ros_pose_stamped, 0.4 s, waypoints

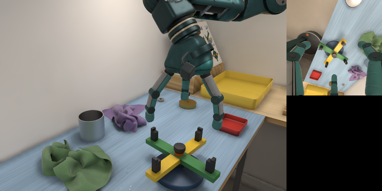R 350 487 267, 3 -2 -100, 100 -9 3, 138, tips 0 -78 153, 67 39 153, -67 39 153. Camera 166 890 487, 54 -74 -39, -81 -59 0
pose: {position: {x: 0.3503, y: 0.4874, z: 0.2671}, orientation: {x: 0.740, y: 0.673, z: 0.003, w: 0.019}}
gripper: {position: 0.1385}
thumb: {thumb_x: 0.0000, thumb_y: -0.0775, thumb_z: 0.1528}
index: {index_x: 0.0672, index_y: 0.0388, index_z: 0.1529}
middle: {middle_x: -0.0672, middle_y: 0.0388, middle_z: 0.1529}

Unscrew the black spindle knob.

pose: {position: {x: 0.3855, y: 0.4540, z: 0.2097}, orientation: {x: 0.878, y: 0.471, z: 0.013, w: 0.090}}
gripper: {position: 0.1093}
thumb: {thumb_x: 0.0000, thumb_y: -0.0658, thumb_z: 0.1528}
index: {index_x: 0.0521, index_y: 0.0303, index_z: 0.1529}
middle: {middle_x: -0.0521, middle_y: 0.0303, middle_z: 0.1529}
